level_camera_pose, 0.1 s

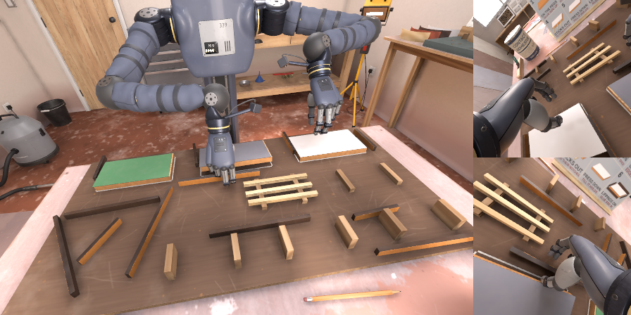R -50 439 474, -1 96 27, 5 27 -96, 45, tips 14 14 125, 23 74 125, 6 73 125, -10 40 66, -21 39 59. L 216 348 565, 0 100 0, -15 0 99, 39, tips 15 -20 125, 24 -74 126, 7 -74 126, -10 -40 66, -21 -39 60. Base. Camera 482, -4 63 78, 100 6 0
R487610369499596527505527404045t500500500i500500500m500500500r500500500l500500500 L554587391500600500485500599039t500500500i500500500m500500500r500500500l500500500 B500500500

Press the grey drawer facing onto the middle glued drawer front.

R488610369501596529499529404043t501502500i500499500 L554587391499600500485500599039t500501500l500500499
